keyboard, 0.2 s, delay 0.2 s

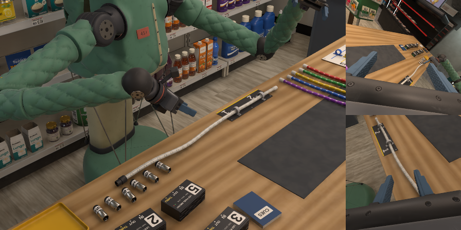R 47 713 1140, 70 63 34, 47 -6 -88, 46. L 496 520 1505, -21 16 -96, -92 -37 14, 110. Camera 828, 0 54 84, 100 0 0

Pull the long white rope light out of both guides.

R> d14 f9 w6 q2 j3
